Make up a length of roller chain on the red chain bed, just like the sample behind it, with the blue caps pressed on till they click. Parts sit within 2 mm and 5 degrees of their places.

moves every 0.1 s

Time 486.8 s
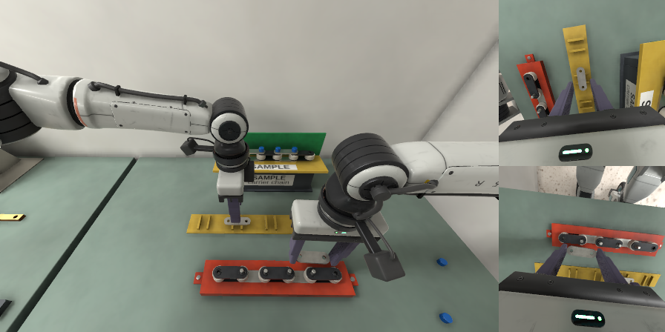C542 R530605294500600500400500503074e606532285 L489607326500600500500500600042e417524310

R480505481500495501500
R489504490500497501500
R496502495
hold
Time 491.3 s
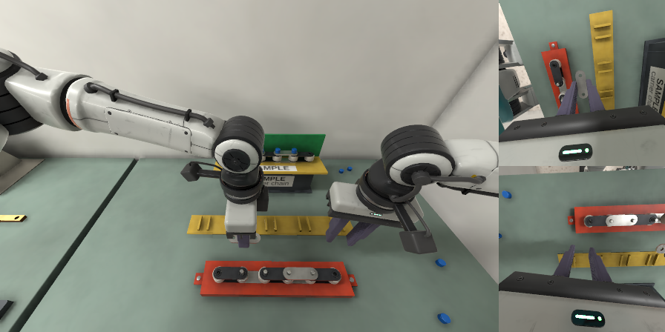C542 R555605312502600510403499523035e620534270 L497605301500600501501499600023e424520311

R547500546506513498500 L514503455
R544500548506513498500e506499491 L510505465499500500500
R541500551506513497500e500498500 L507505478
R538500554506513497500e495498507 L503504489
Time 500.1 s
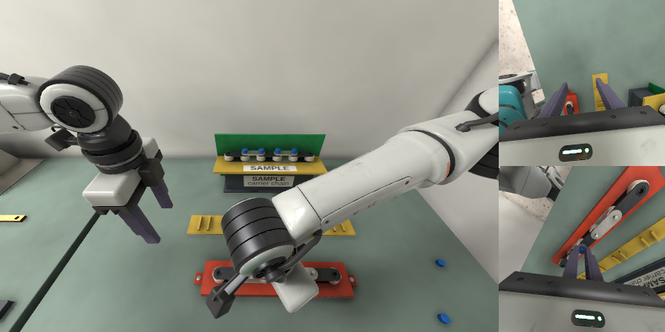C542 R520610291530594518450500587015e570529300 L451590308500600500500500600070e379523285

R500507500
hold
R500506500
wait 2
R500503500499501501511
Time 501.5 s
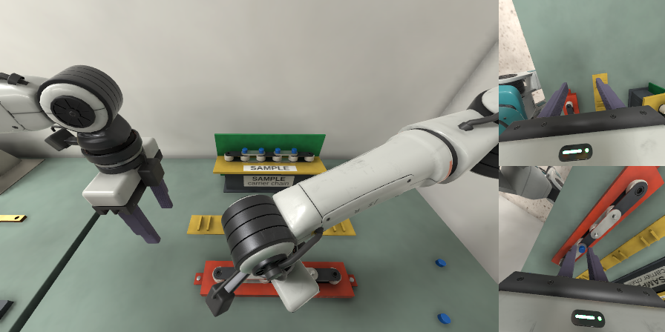C542 R520608291529594517451500587026e570528300 L451590308500600500500500600070e379523285

R507487502500499500500
R516490504
R529494509500499500500
R541498513500498500500
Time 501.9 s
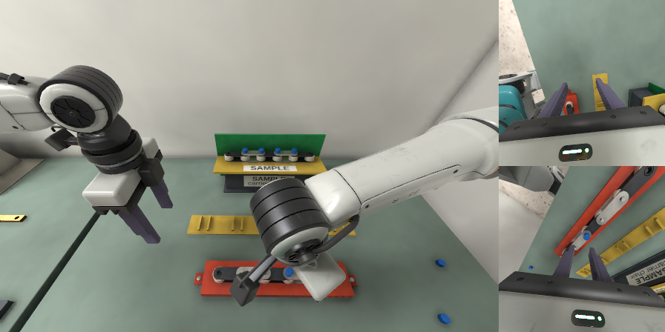C542 R529604294529594518449499586036e579525297 L451590308500600500500500600070e379523285

R551500519499497501500
R557501525499496501500
R557501530499496500500
R555500534499496500500
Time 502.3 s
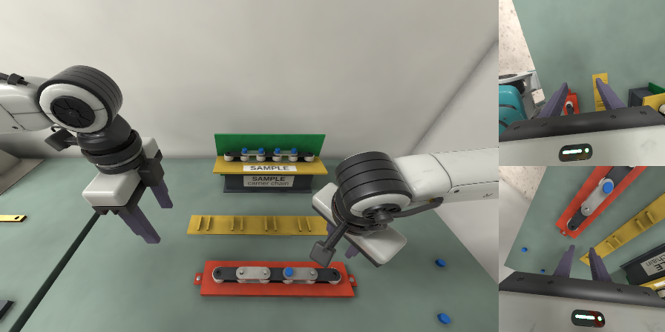C542 R553605305526595517444500583036e606526284 L451590308500600500500500600070e379523285

R551499539500496501500e537501464
R548499544500496501500
R542500549500495500500
R537501554499495500500
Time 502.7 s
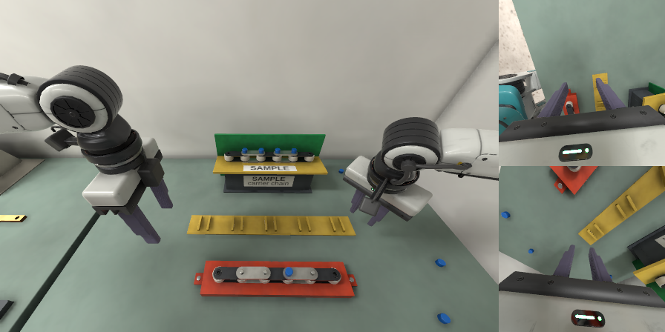C542 R573605325523596518439500579036e618528271 L451590308500600500500500600070e379523285

R531500558499496501500
R524500560500496501500
R517500563501495500500
R512500564500495500500e472502529
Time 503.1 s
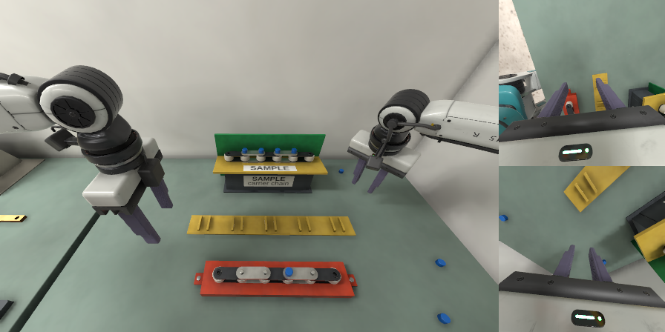C542 R584605351521596517434501575036e614530277 L451590308500600500500500600070e379523285

R506501563500496501500e465504533
R502503561501497501500e460508533
R498510552501497500500
R495515542501497500500
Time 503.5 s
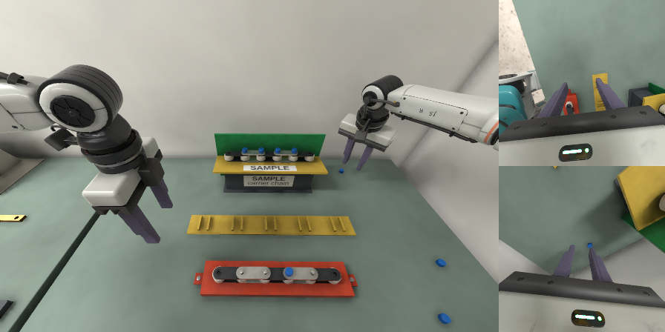C542 R585607375519597517431501572036e597533291 L451590308500600500500500600070e379522285

R495515528
R496512515
R496507506
hold
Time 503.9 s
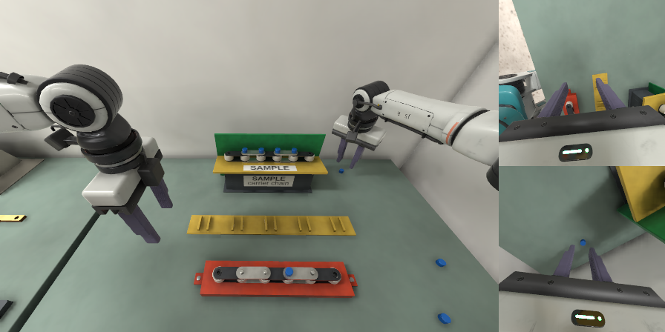C542 R584611381518597518430500571036e588538296 L451590308500600500500500600070e379523285

R498500501
hold
hold
R499504501
R499510502
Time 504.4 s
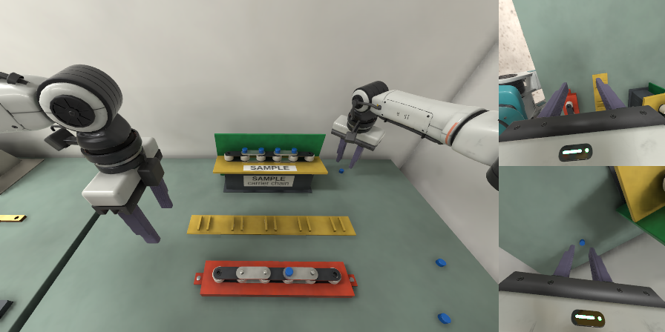C542 R584612381518597518430500571036e587539296 L451590308500600500500500600070e379523285

R499518501
R500522500
R500520500
R500513500
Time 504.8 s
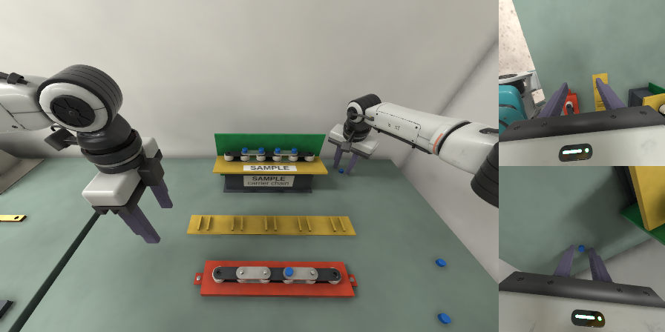C542 R584620381518597518430500571036e586542296 L451590308500600500500500600070e379523285

R500507500
hold
hold
R500500500500499500464
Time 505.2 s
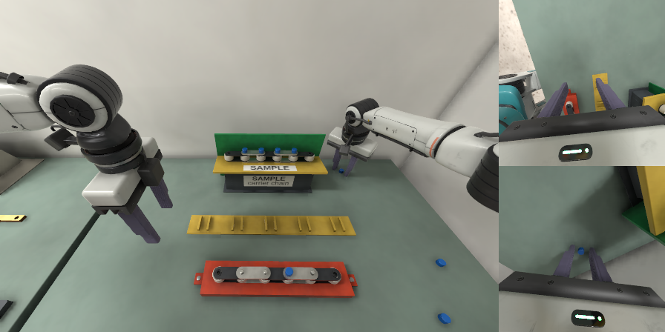C542 R584622381518597518430500571036e586543296 L451590308500600500500500600070e379523285

hold
hold
hold
hold
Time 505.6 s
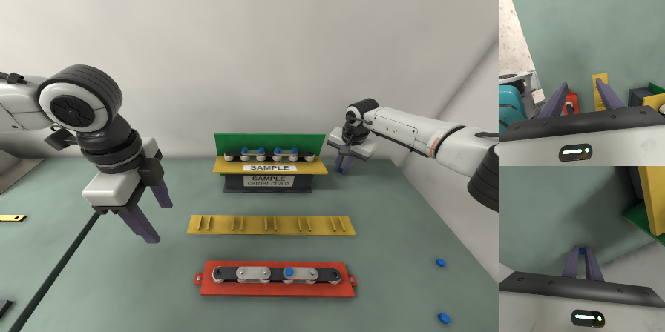C542 R584622381518597518429500571015e586543296 L451590308500600500500500600070e379523285

hold
hold
hold
R500493500
R500485500
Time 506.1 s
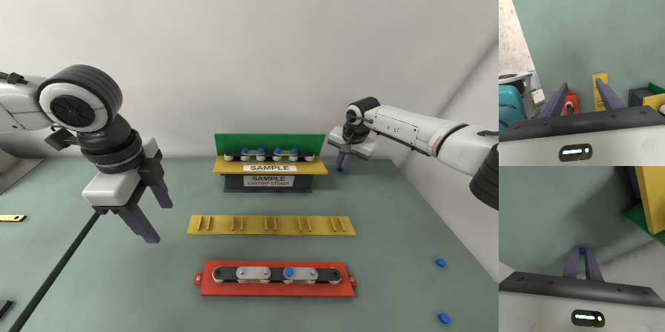C542 R584620381518597518429500571015e586543296 L451590308500600500500500600070e379523285

R500472499
R499464496
R499465486500501500500
R498474474499502500500
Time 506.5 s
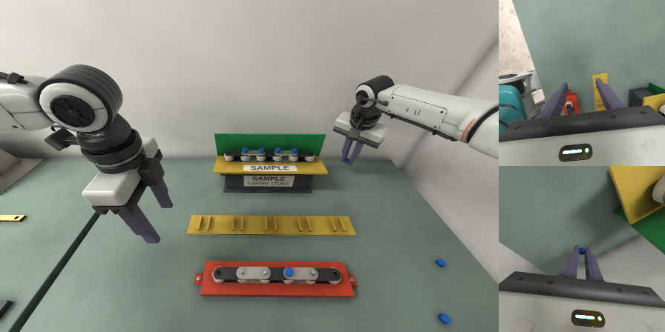C542 R584606377519596519430500571015e592535294 L451590308500600500500500600070e379523285

R496485461499502501500
R494494450499503501500
R490500441499504500500
R485501437499504500500
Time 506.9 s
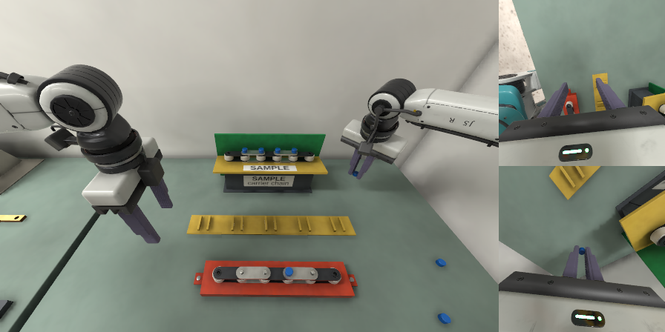C542 R580603355520596519433499575015e608530283 L451590308500600500500500600070e379523285

R480501436498504501500e524493476
R476501437498504501500e516493482
R470501439498504500500e508495490
R464501442498504500500e501497498
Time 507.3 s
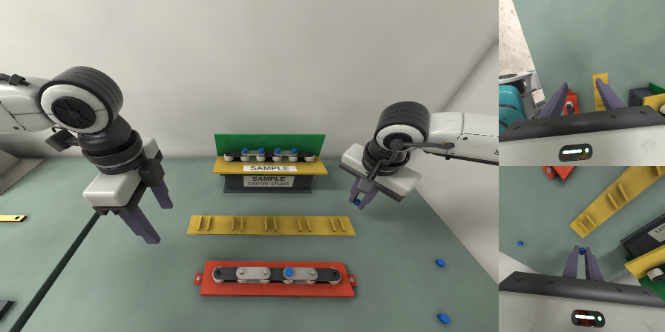C542 R569603328520596517438499578015e616527274 L451590308500600500500500600070e379523285

R459501447498505500500e493496508
R454501451499505500500e483496518
R449501455499504501500e472495526
R446501459499504501500
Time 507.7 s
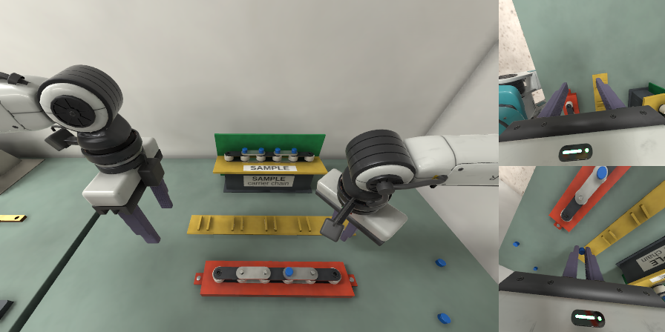C542 R549603308521596516443499582015e609525281 L451590308500600500500500600070e379523285

R443501465499504500500
R440501469499504500500
R438501474499504501500
R440502478499503501500
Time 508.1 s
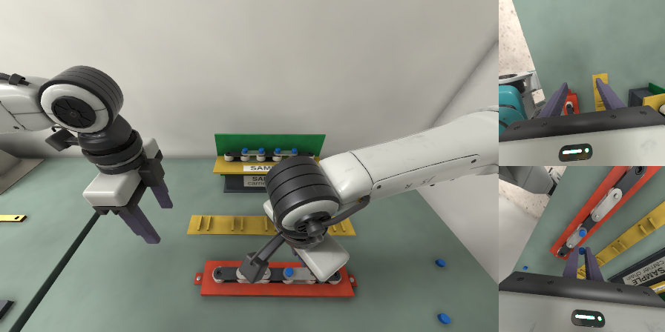C542 R523604295523596514448500585015e584524296 L451590308500600500500500600070e379523285

R448504484499503501500e444501515
R458506489
R472506494500501501500
R485504497
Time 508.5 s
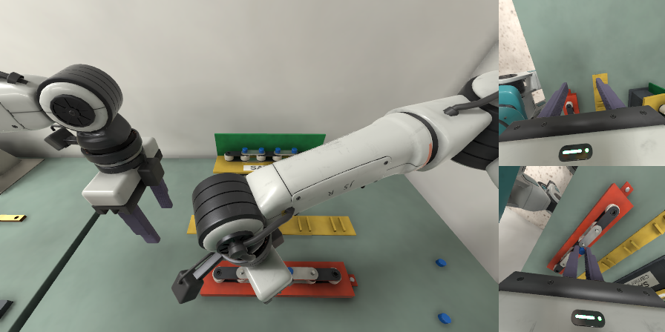C542 R508605290523596513450501587015e564525300 L451590308500600500500500600070e380522285

R494502499
R498501500500500501500
hold
hold
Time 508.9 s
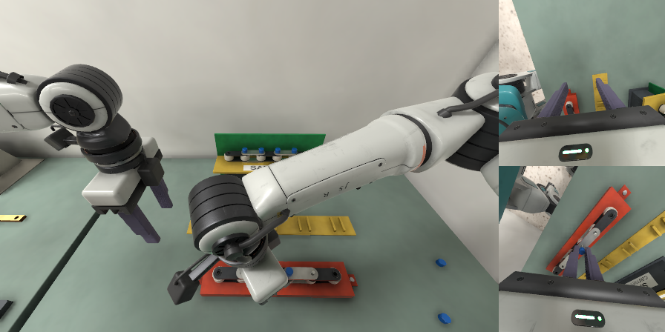C542 R507606290522597513450500587015e563526300 L451590308500600500500500600070e379523285

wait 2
R501501500
R501503500
R500505500
R500506500
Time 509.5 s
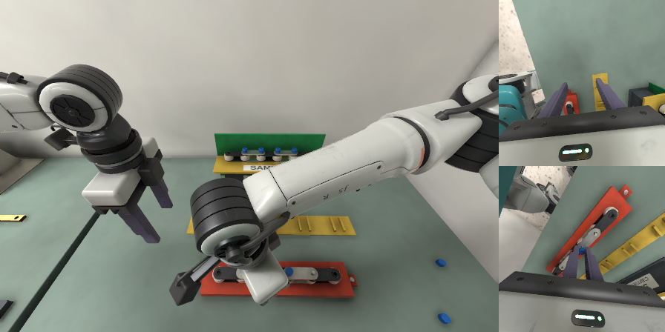C542 R507608290522597513450500587015e563527301 L451590308500600500500500600070e379523285

R500506500
R500506500
R500506500
R500505500
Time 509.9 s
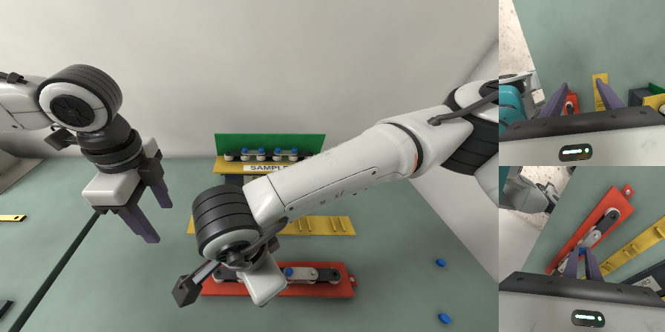C542 R507610291522597513450500587015e563528301 L451590308500600500500500600070e379523285

R500506500
R500507500
hold
hold
R500503500499500501511
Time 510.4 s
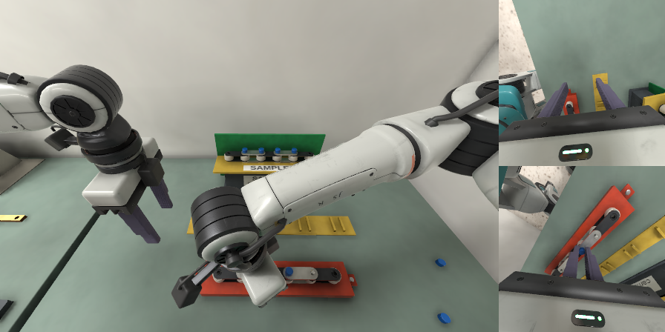C542 R507610291523596513450500587015e562528301 L451590308500600500500500600070e379523285

R500501500
R500500500
R500500500500500500500
hold
hold
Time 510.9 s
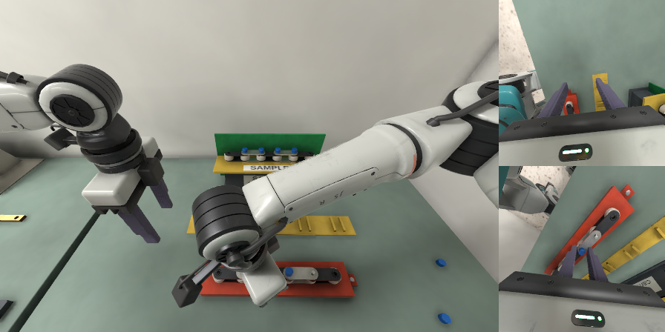C542 R507610290522597513450500587026e563528301 L451590308500600500500500600070e379523285

hold
hold
R500494500
R501488500500500500510
R507486501
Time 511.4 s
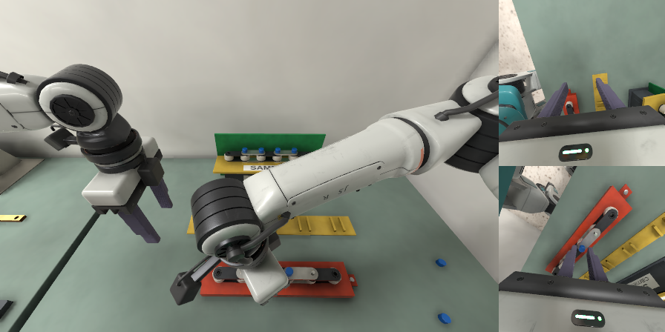C542 R507606291522597513450500587026e563526301 L451590308500600500500500600070e379523285

R516489501499499501500
R529494502499498502500
R542498503499497502500
R554500505498496503500
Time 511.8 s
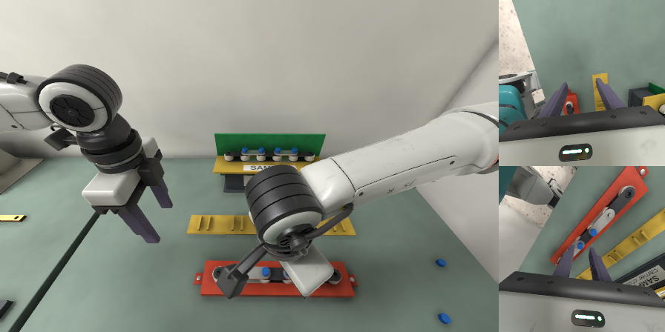C542 R522604292519598512447499585036e579525298 L451590308500600500500500600070e379523285

R562500505497496503500
R566500505497496503500
R566500505497496503500e573505444
R566500505497496503500e563505436
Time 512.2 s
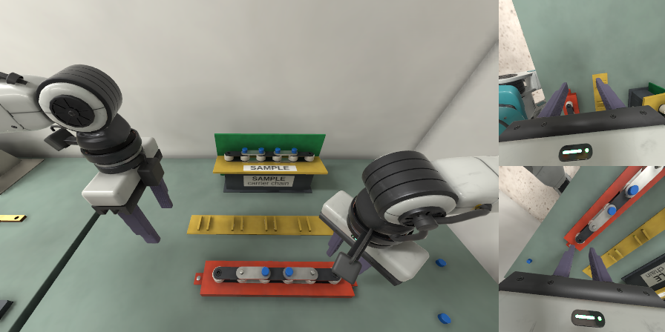C542 R550604294512599509442500581036e612527278 L451590308500600500500500600070e379523285

R566500505498495503500
R566500505498495502500
R566500505497496502500
R567500506497496502500
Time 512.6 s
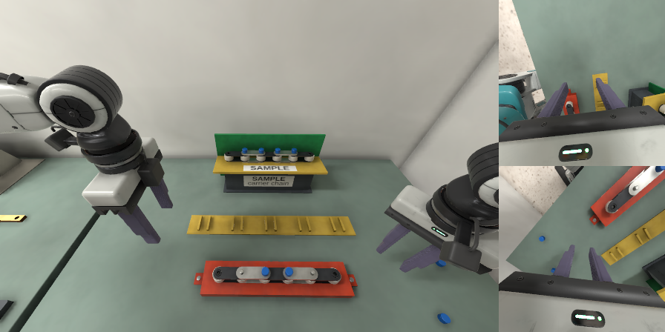C542 R579604296506600506436499577036e632533248 L451590308500600500500500600070e379523285

R567501506497496502500
R565502506497496502500
R562504506497496502500
R554510505497496502500
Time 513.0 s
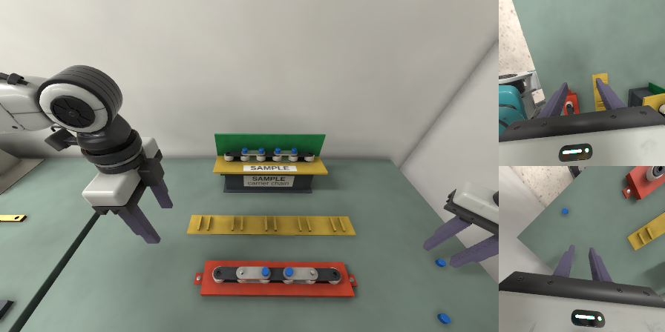C542 R606606299501600502431499573036e635537229 L451590308500600500500500600070e379523285

R542515503498497501500
R526515503
R514511502
R506506501500500499500
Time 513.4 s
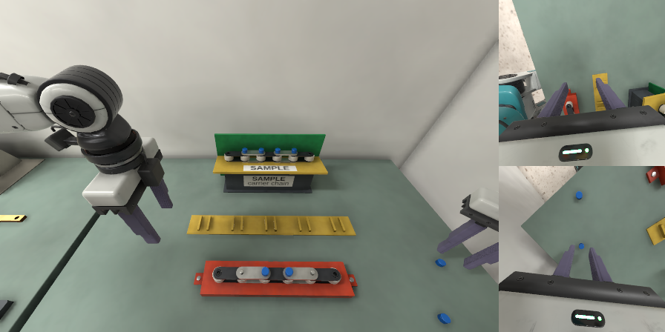C542 R616611299500600500430500571036e635538227 L451590308500600500500500600070e379523285

hold
hold
hold
hold
R500504501
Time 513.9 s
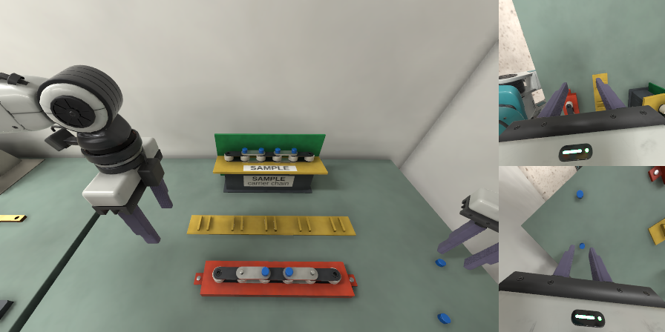C542 R616612299500600500430500571036e635538227 L451590308500600500500500600070e379523285

R500510501
R500519501
R500524500
R500520500
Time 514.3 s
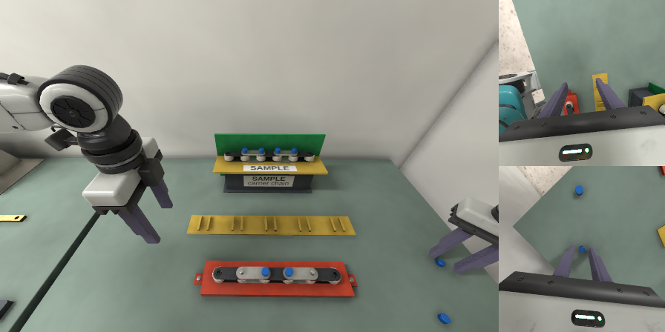C542 R616620299500600500430500571036e635539228 L451590308500600500500500600070e379523285

R500513500
R500506501
R500502500
hold
R500500500500500500464
hold
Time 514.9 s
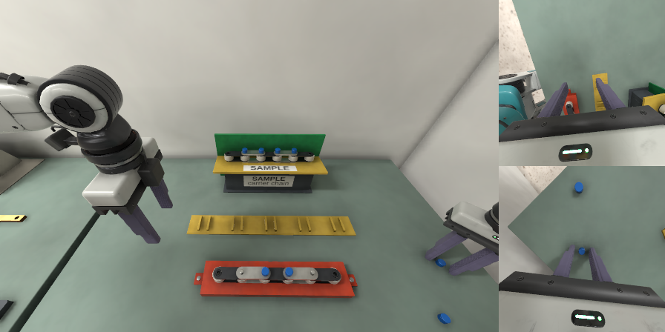C542 R616622300500600500430500571036e635539229 L451590308500600500500500600070e379523285

R500500500
hold
hold
hold
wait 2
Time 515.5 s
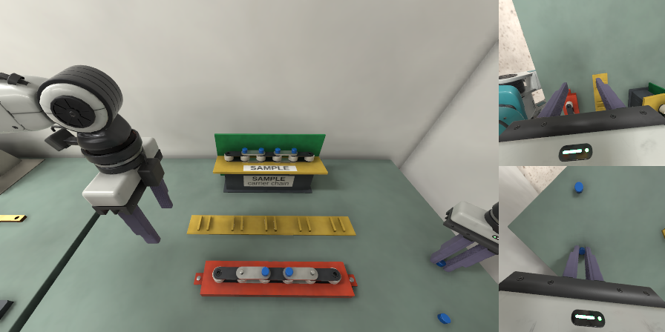C542 R616622300500600500430500571015e635539229 L451590308500600500500500600070e379523285

R500494500
R500486500
R499473500
R496464500
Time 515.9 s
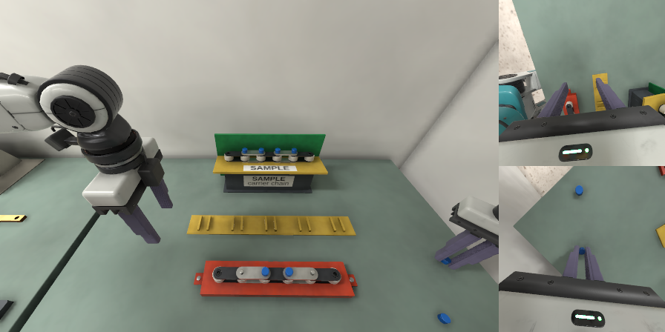C542 R616616300500600501430500571015e635539227 L451590308500600500500500600070e379523285

R488465499
R477473497
R462484496e499493511 Le500501500
R450494495
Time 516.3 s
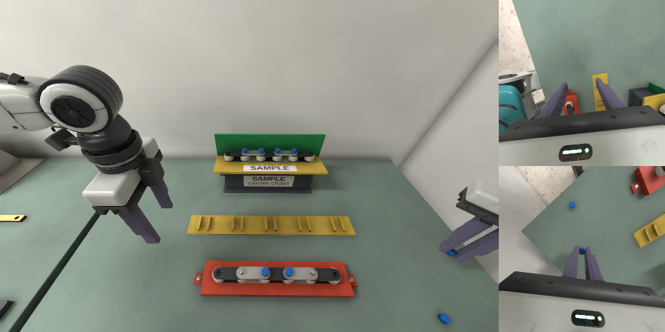C542 R606604299501600500430500571015e635537229 L451590308500600500500500600070e379523285

R442498494
R436501493
R435501493
R435500493e487490546
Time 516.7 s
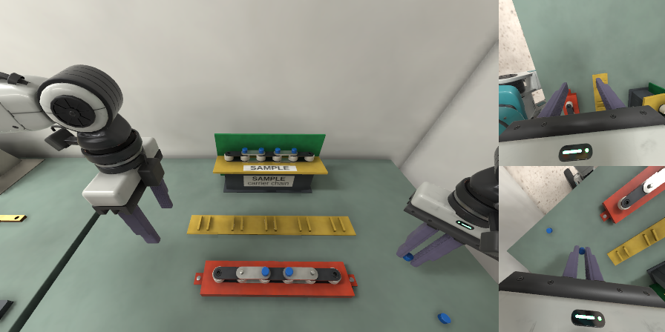C542 R579604296502600500430501571015e633534244 L451590308500600500500500600070e379523285

R434500493e481486551
R434500493
R436501494
R438501494
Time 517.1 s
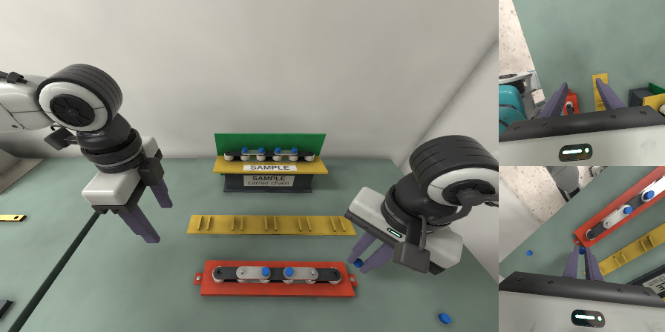C542 R548604292502600500430501571015e616528274 L451590308500600500500500600070e379523285

R448504495
R459506496
R474505498500500502500
R487504499
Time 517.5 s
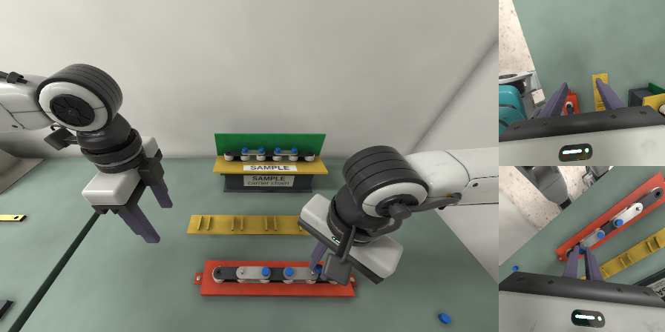C542 R534605290501600500430500571015e607528283 L451590308500600500500500600070e380523285

R495502500
hold
hold
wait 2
R500501500
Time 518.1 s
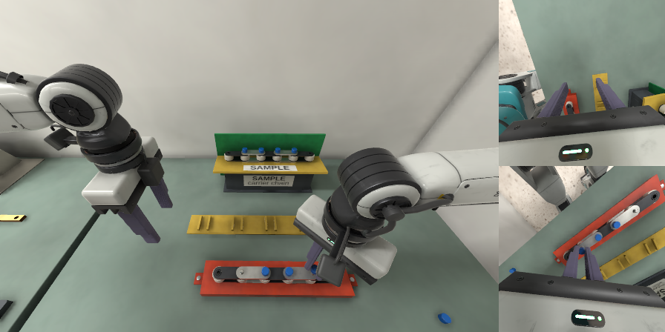C542 R532606290500600500430500571015e607528284 L451590308500600500500500600070e379523285

R500503500
R500504500
R500505501e498498501
R500506500e498498501
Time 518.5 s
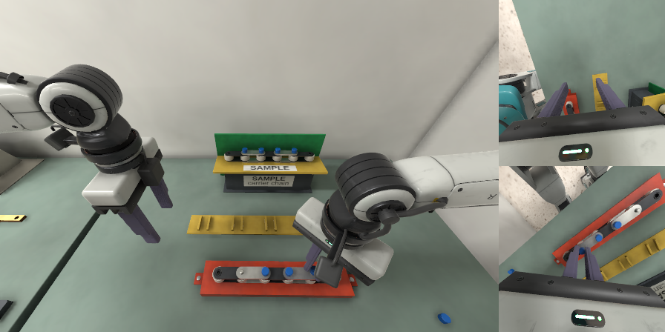C542 R532608291500600500430500571015e606529284 L451590308500600500500500600070e379523285

R500506500e499502501
R500506500
R500505500
R500505500
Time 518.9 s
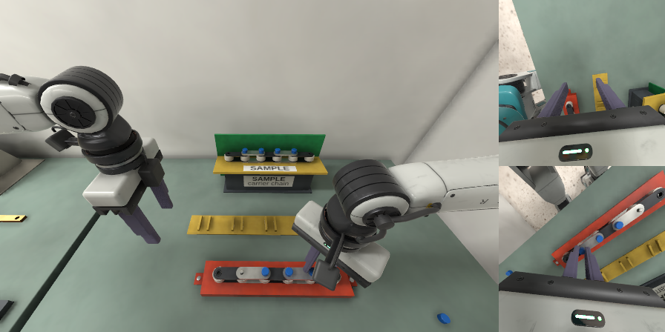C542 R532610291500600500430500571015e606530284 L451590308500600500500500600070e379523285

R500507500
L500500500
R500506500
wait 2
R500503500500499500511
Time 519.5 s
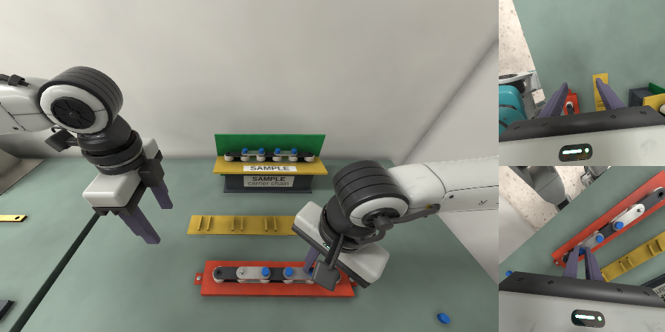C542 R532611291500600500430500571015e606530284 L451590308500600500500500600070e379523285

R500501500
R500500500
hold
hold
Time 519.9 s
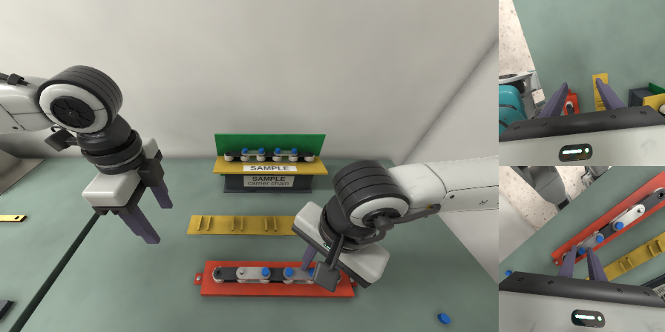C542 R532611290500600500429500571026e606530284 L451590308500600500500500600070e379523285

hold
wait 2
R500493500
R501487500499500500510
R507486501
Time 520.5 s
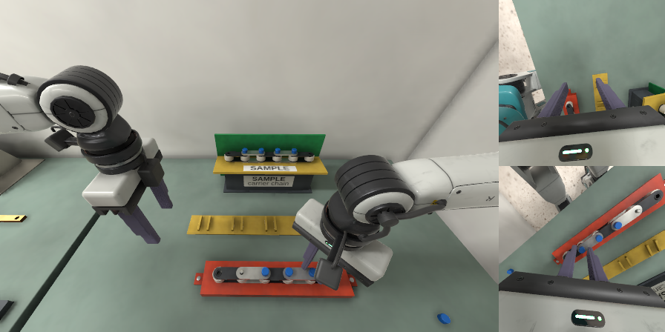C542 R532608290500600500429500571026e606529284 L451590308500600500500500600070e379523285

R516489501499499501500
R530493501499497501500
R544497500499495501500
R556500496498494502500
